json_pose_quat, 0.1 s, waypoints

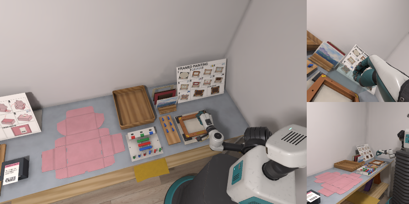R 267 -413 151, 37 -56 -74, 45 -59 67, 0, tips 15 41 124, 24 54 125, 6 54 125, -10 41 57, -22 41 52. Base. Camera 385 362 1292, 15 -55 -82, -94 -34 6
{"arm": {"position": [0.267, -0.413, 0.151], "rotation": [0.348, 0.886, 0.292, 0.092], "gripper": 0.000, "thumb": [0.015, 0.041, 0.124], "index": [0.024, 0.054, 0.125], "middle": [0.006, 0.054, 0.125], "ring": [-0.010, 0.041, 0.057], "little": [-0.022, 0.041, 0.052]}, "base": [0.000, 0.000, 0.000]}

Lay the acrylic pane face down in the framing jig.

{"arm": {"position": [0.247, -0.409, 0.145], "rotation": [0.362, 0.882, 0.288, 0.094], "thumb": [0.016, 0.053, 0.120], "index": [0.023, 0.049, 0.124], "middle": [0.006, 0.048, 0.122], "ring": [-0.011, 0.044, 0.056], "little": [-0.021, 0.041, 0.051]}, "base": [0.000, 0.000, 0.001]}
